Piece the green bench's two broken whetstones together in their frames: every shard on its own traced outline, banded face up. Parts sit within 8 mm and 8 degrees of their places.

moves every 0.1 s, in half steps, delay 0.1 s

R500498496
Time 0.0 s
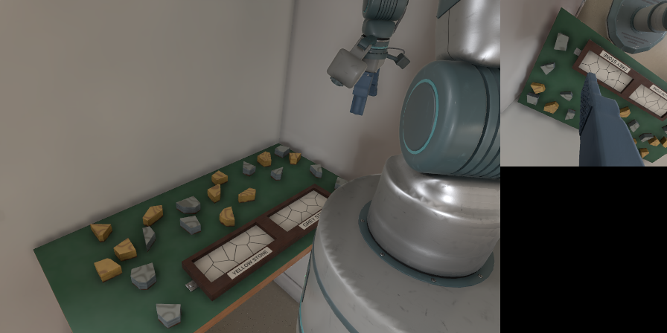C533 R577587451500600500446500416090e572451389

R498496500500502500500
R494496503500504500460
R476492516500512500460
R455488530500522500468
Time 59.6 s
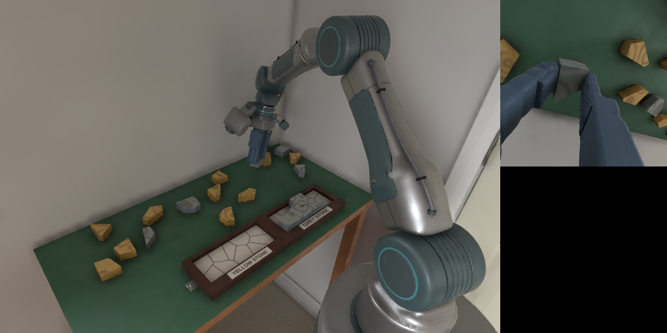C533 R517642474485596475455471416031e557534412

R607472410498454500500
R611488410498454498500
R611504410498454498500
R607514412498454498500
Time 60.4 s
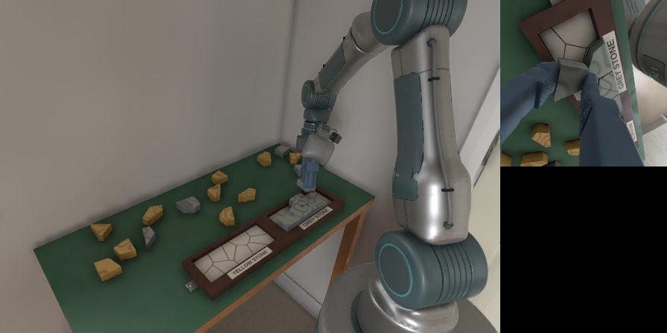C533 R555644444500595470506470405031e571518395

R511504491
hold
hold
hold
R500500496
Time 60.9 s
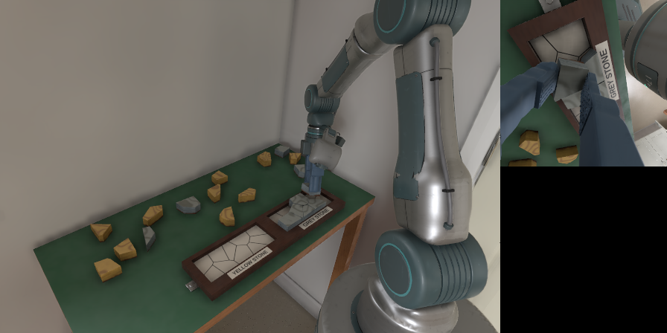C533 R557644443501595470508470405031e571518395

R501502494498500500500
R500508496
R500512498
R500514498
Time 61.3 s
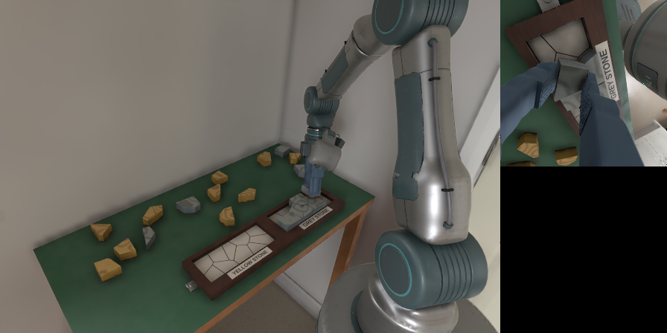C533 R557646443502595469508469405031e571519396

R498512496
R498514496
R498514496
R500512496
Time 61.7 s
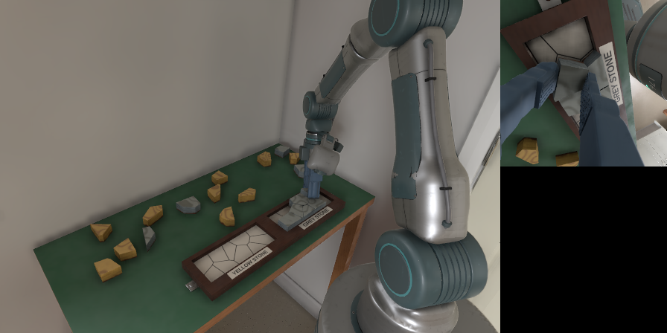C533 R556650442502595469508469405031e570520398

R500508496
hold
hold
R500500498500500500510
R500500498500500500505
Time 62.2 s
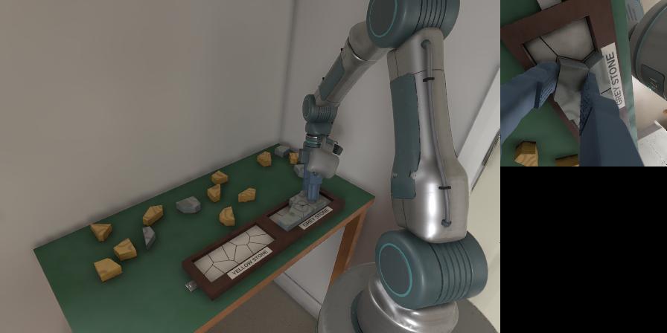C533 R556651442502595469508469405031e570520399

hold
hold
hold
hold
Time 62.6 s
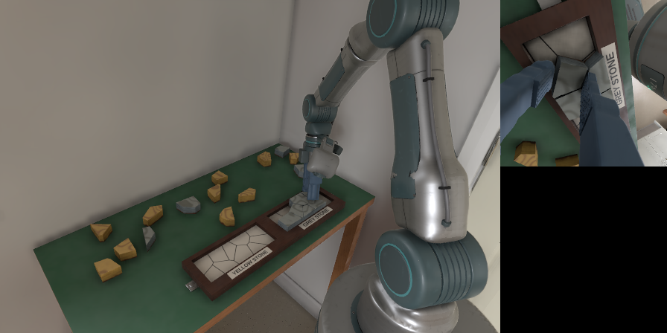C533 R556651442501595469508469405037e570520399

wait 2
R500490498
R500480498
R500468500502502500500
R497464510502502500516
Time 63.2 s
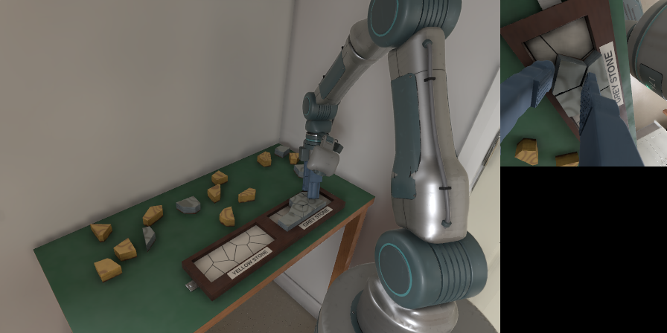C533 R556648442501595469508469405037e571519397

R491472533506508501500
R482484563508514501500
R473494590512520499500
R469498612514524499500
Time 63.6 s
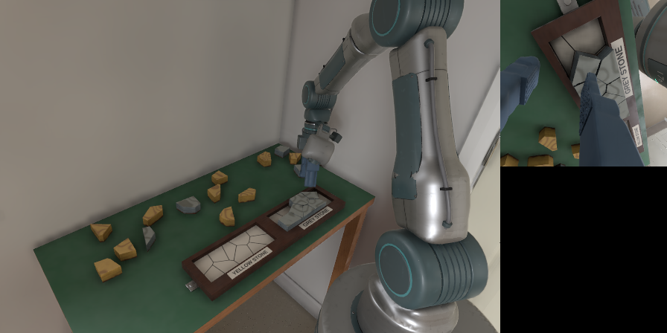C533 R553644454499597474499474403053e570521400

R466500621516526500500
R466500625518528500500
R464502625518528498500
R464506627518528496500
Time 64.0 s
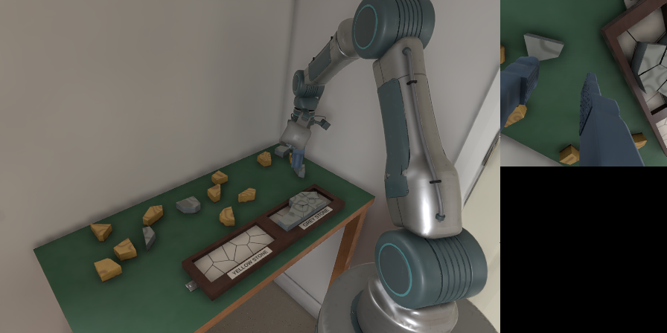C533 R546645480496599485480484403053e567530411

R466514627518526496500
R468520623518526496500
R472522606517524496500
R476520586514520497500
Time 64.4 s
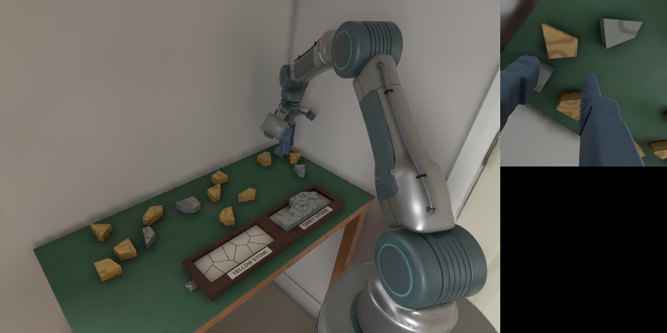C533 R539649504498600496462495407053e562544423

R485514555510512499500
R493510527506506499500
R499502508
hold
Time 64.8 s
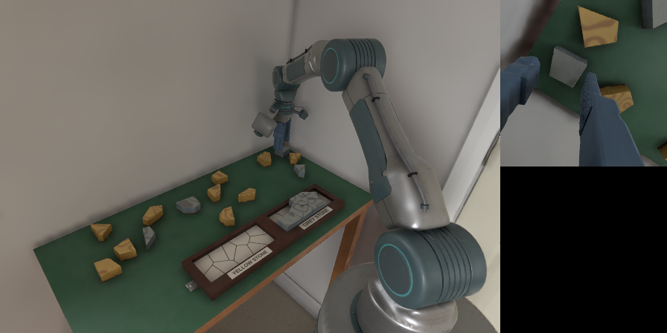C533 R537651512499600500457499410053e560550427

R500498498
R500498498
R500500498
R500504496
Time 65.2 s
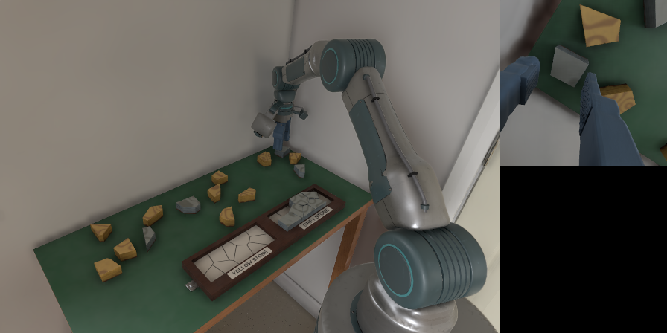C533 R537651513499600500457500410053e560550427

R500512496
R500518496
R502522496
R502518498
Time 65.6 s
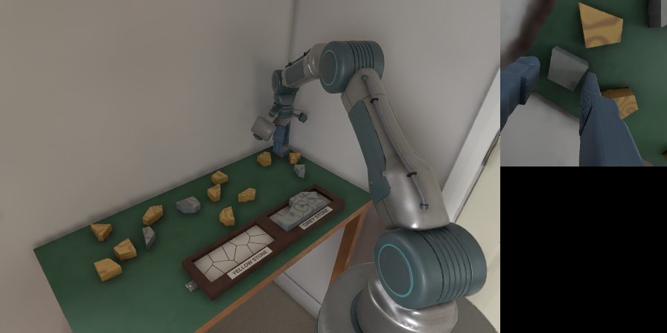C533 R537655512499600500457500410053e560552428

R502512500
hold
hold
R500496498502500500482
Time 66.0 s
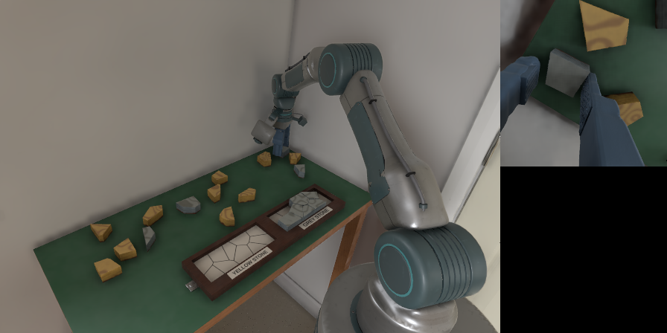C533 R537657513499600500457500410053e560553429

hold
hold
hold
hold
hold
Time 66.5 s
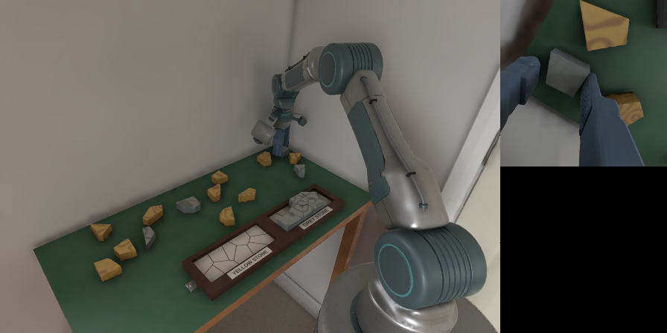C533 R537657513499600501457500410052e560552429

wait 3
R502498498500500500492
hold
hold
R500498496
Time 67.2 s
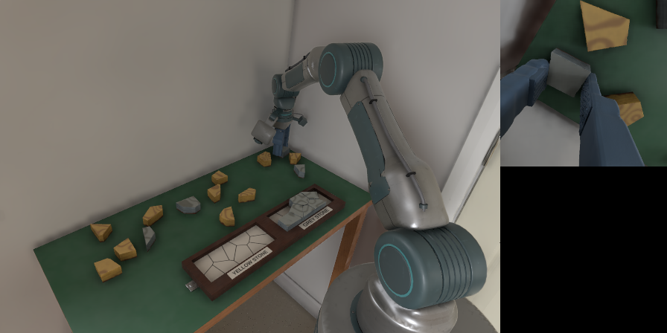C533 R537657513499600501457500410042e560553429

R500496496
R500490496
R500482496
R499468494
R498456484
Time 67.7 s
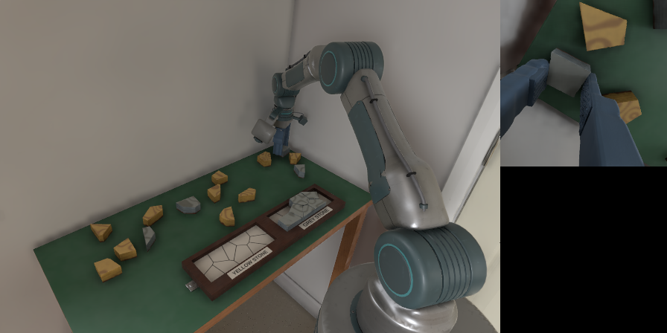C533 R537655512499600501457500410042e560551428

R496444459500502500500
R493442429500504500500
R488444398500504500500
R484450376500504500500
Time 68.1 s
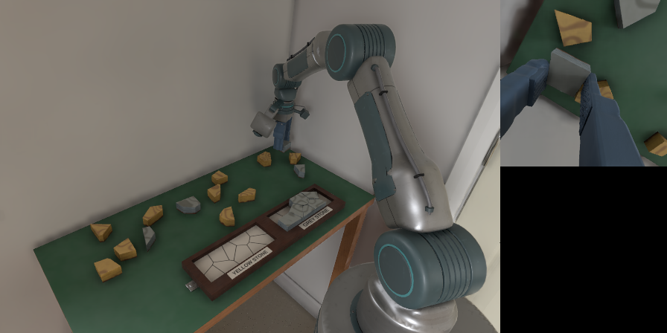C533 R535644500499600501455501411042e561537417

R481462364498506500500
R481474362498506500500
R481486362498506500500
R483494360498506500500
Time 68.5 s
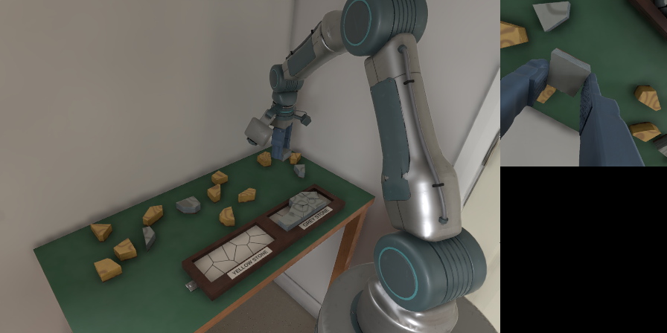C533 R532639476499600502452501412042e561524402

R483500360498506500500
R483506362498506500500
R481514362
R483520366498504500500
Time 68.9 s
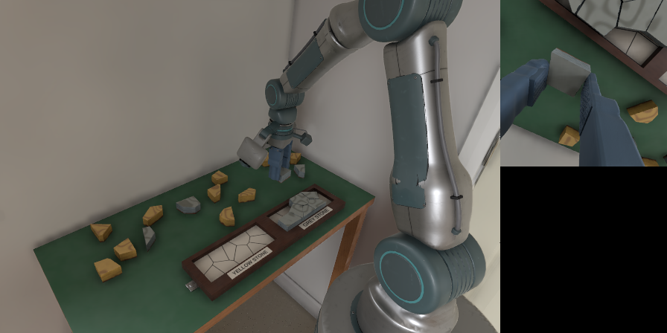C533 R528641444500600502448501415042e562513381

R485524380498504500500
R487524402498504502500
R492520437
R497512468498502500500
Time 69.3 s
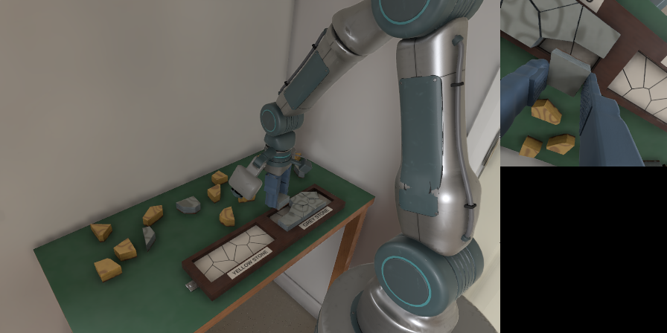C533 R525646424499600501446501416042e562510373

R499504488
hold
hold
hold
R500506498500500502500
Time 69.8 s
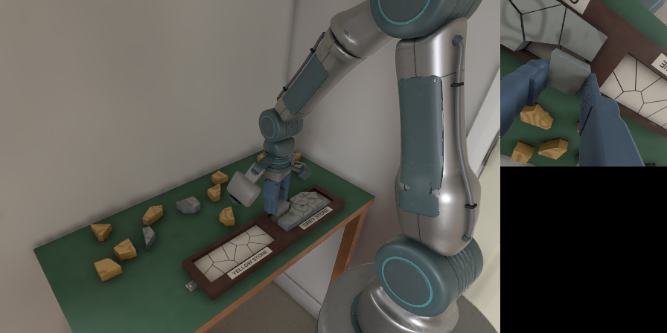C533 R525647423500600500445500416042e562510373

R500514498
R502516498500502502500
R504514496
R504514496
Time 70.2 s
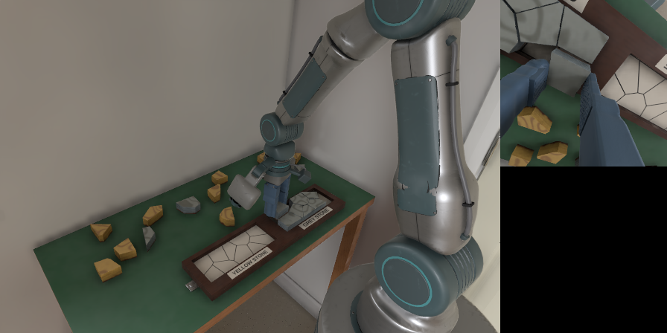C533 R525651423499600500445499417042e560511375

R502514498
R500512498
R500510498
R500508496
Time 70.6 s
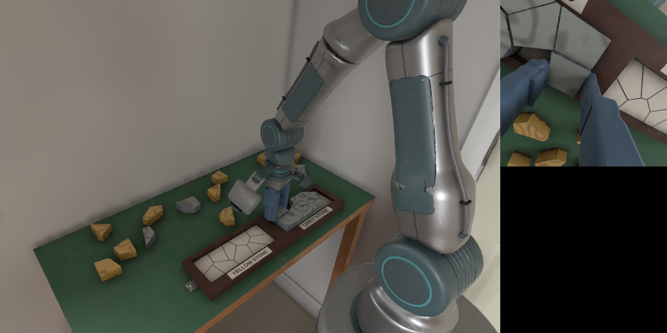C533 R525654422499600500445499417042e559512377

R500504496
hold
R500498498
hold
hold
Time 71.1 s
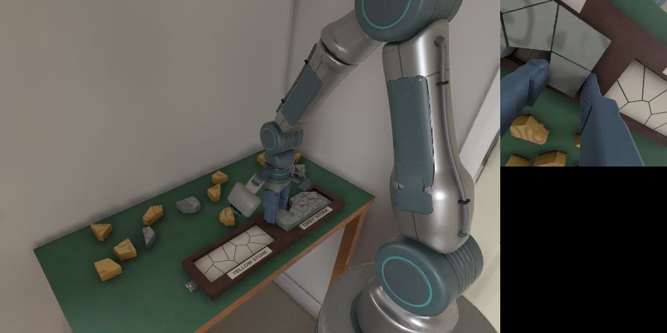C533 R525655422499600500445499417042e558512378

R500498498500498500510
R500498498500498500506
hold
hold
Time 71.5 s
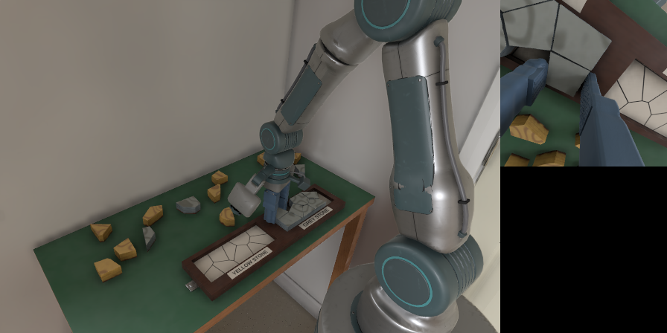C533 R525655422499600500445499416048e558512378

hold
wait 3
R500490498
R500478498
R500464498
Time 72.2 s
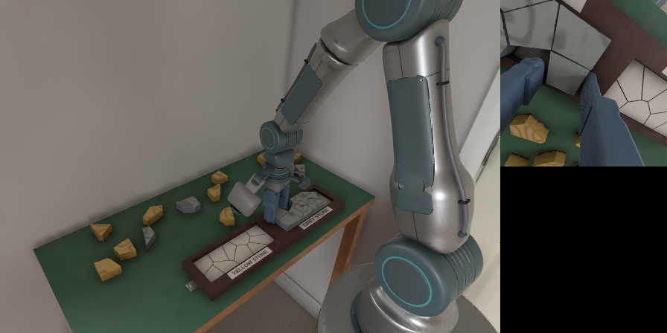C533 R525653422499600500445499416048e559512377

R496454498500502502486
R482452494500504502500
R465458493498508502500
R431474485496514502500
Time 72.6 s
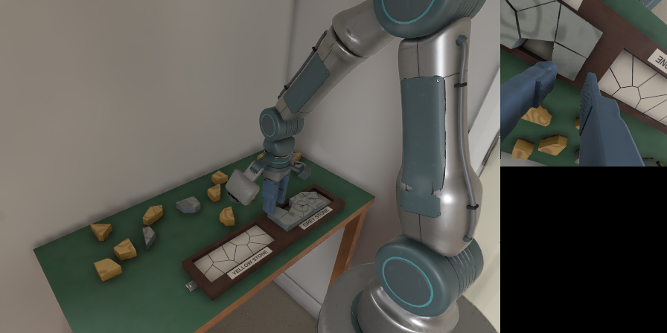C533 R522644421498600500443498418034e562509371

R401488482496520504500
R380496476494524503500
R370496475493528505500
R364498475493530507500
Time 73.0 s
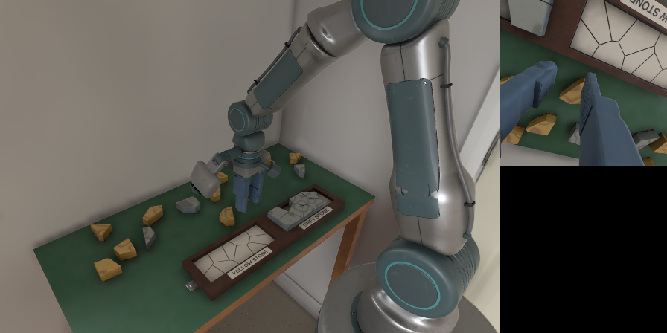C533 R499643417496600496430494429034e552513373

R362500473493528509500
R362504473493528509500
R364508475495528510500
R364514477495528510500
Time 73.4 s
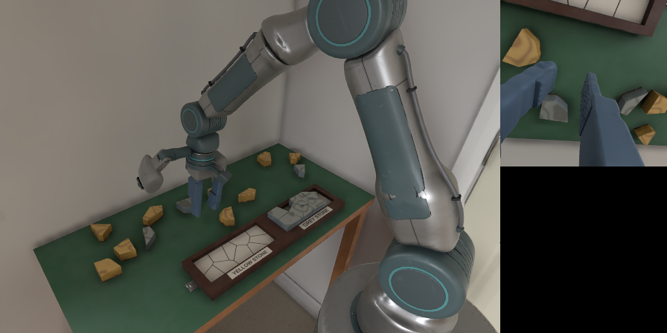C533 R471644412490599493418488444034e538519375

R368520477495528512500
R384524479497524510500
R405524483497520508500
R439518490499512506500
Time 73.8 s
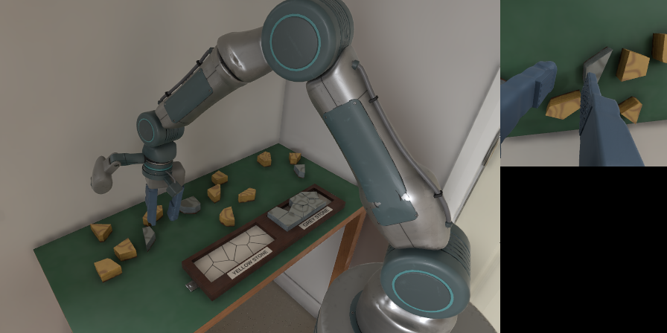C533 R447648408485599493410483460034e524528376

R468512497499508506500
R490504499
hold
hold
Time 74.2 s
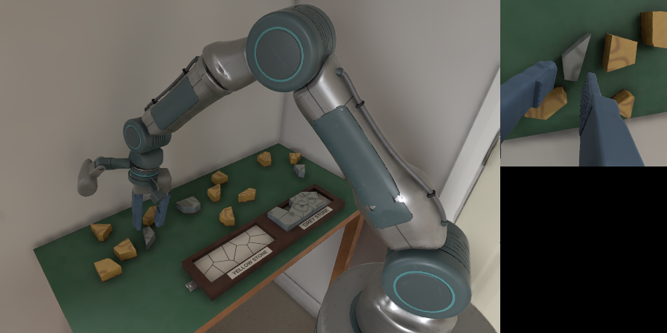C533 R442650407482598493409481463034e522530376

hold
hold
hold
R502496502
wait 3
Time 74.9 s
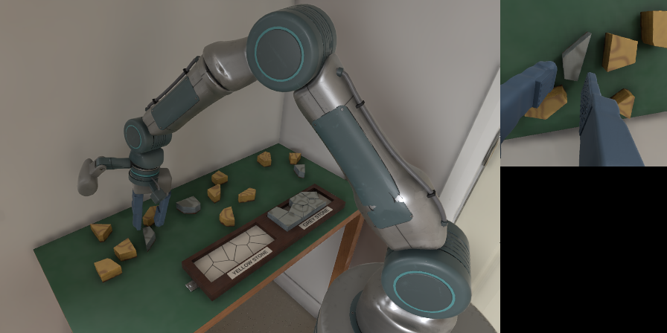C533 R442650408482598493409481463034e522530377

R504506500
R504512498
R502520498
R502522498
R504520500
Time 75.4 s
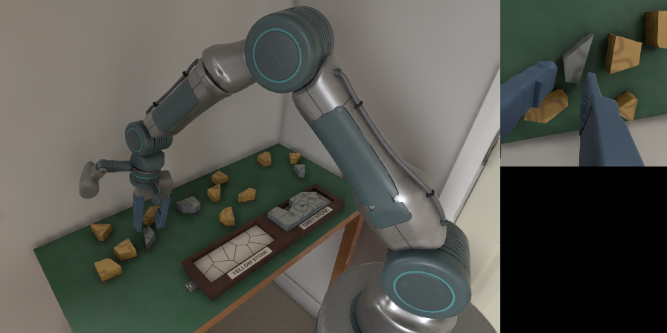C533 R442653407482598493409481463034e520532377

R504514500
R504506500
hold
hold
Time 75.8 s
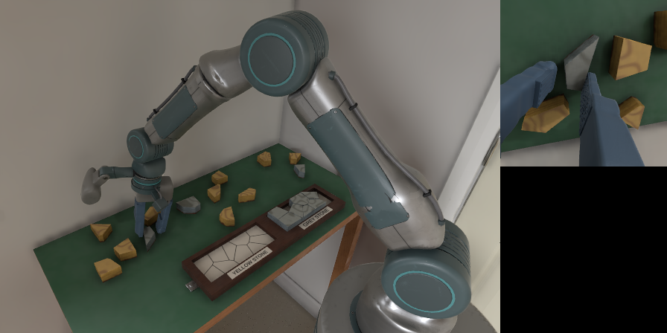C533 R443656408482598493409481463034e520532378

R502496500500498500482
hold
hold
hold
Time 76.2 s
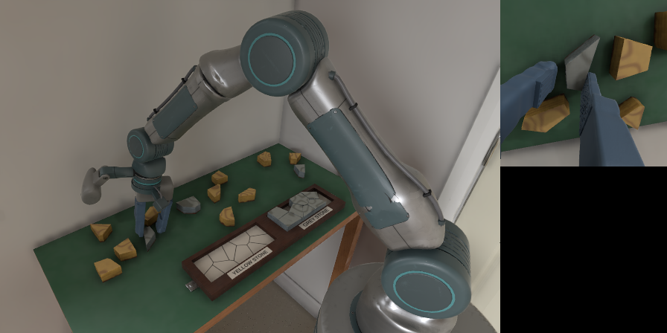C533 R443656408482598493410481462024e520532378

hold
hold
R502498498500500500492
hold
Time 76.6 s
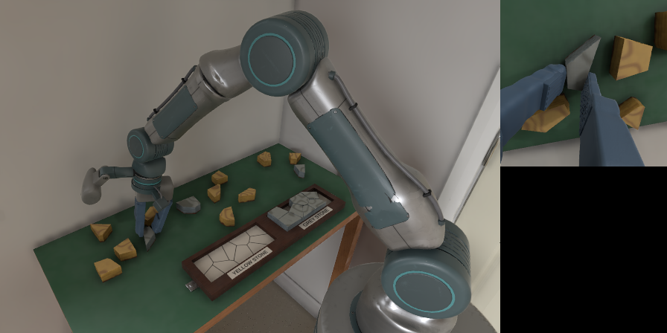C533 R443656408482598493410481462023e520532378

hold
R502498500
hold
R502492500
R502482500
R506468501500502500500
R514456505500504500500
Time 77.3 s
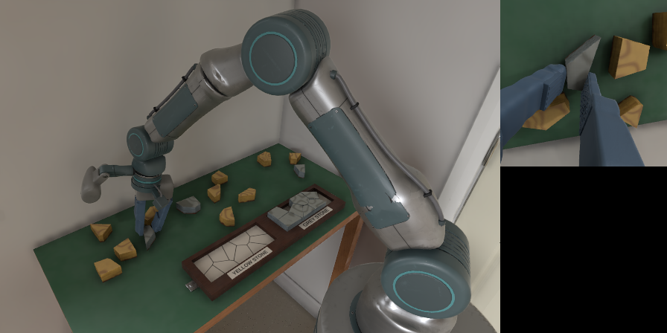C533 R443653408482598493409481462023e521531377

R537446516500512500500
R562444528500518500500
R589444539500526500500
R608452549500532500500
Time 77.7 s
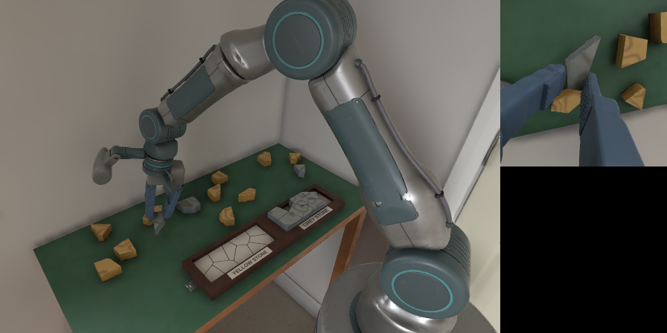C533 R454643413481598495406480474023e532523376

R619464554500536500500
R623476554500536498500
R623486554500536498500
R623494554500536498500
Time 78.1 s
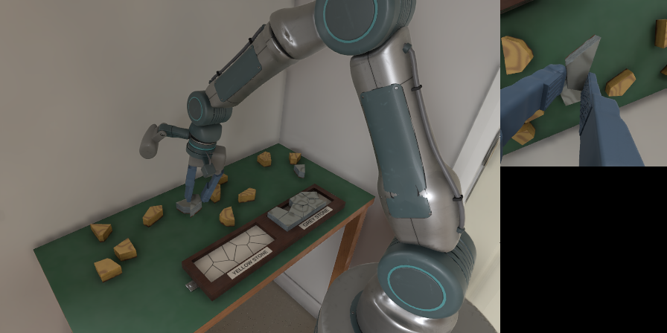C533 R479638424480598500402480498023e548515375

R623498554500538498500
R623498554500538498500
R624498552502538498500
R623498554502536498500
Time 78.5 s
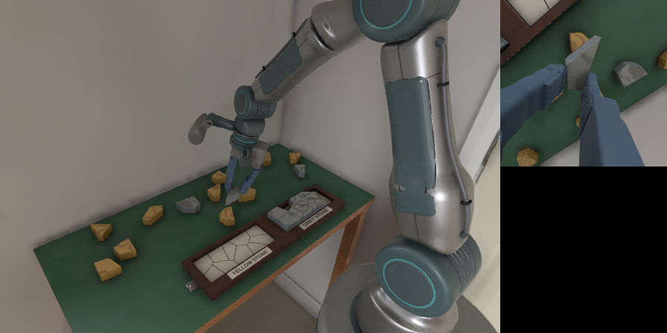C533 R504637436480598505405479524023e560511375

R624500552500536496500
R623500554500536496500
R621504554502538498500
R623508554502538498500
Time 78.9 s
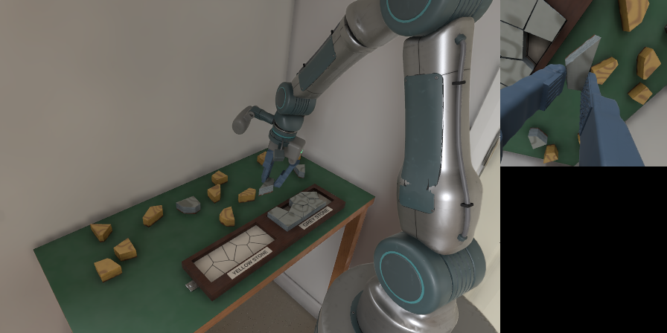C533 R528638447482598510415479548023e568510377

R623516554502536498500
R619522554500536496500
R604524546500532496500
R585524536502526498500
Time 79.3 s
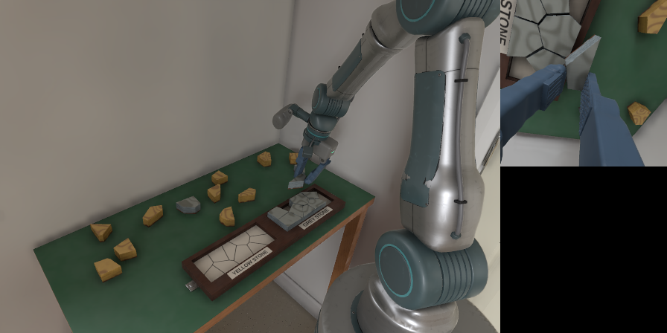C533 R552642457485598514429480567023e575512383

R556520522502516498500
R531514511500508498500
hold
R502500500
